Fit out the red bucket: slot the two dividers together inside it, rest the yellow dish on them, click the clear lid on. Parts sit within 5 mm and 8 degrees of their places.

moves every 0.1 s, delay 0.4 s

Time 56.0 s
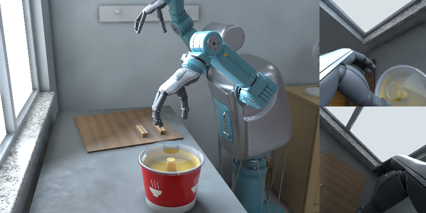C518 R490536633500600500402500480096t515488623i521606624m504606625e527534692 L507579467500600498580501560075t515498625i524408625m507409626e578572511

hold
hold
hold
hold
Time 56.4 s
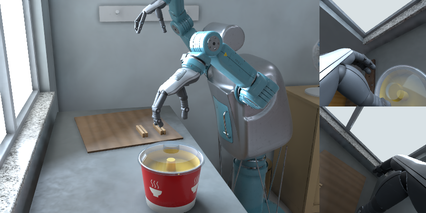C518 R490536633500600500402500480096t515488623i521606624m504606625e527534692 L507579467500600498580501560075t515498625i524408625m507409626e578572511

done
